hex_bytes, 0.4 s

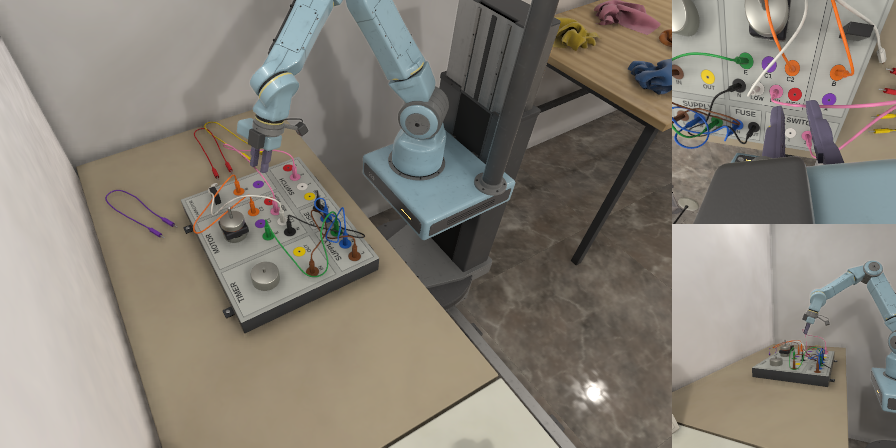R -179 741 847, -22 94 -25, -76 -1 65, 23. Base. Camera 918, -1 74 67, 100 2 0

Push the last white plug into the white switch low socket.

823BBF8038AA5EE540AEE800800800
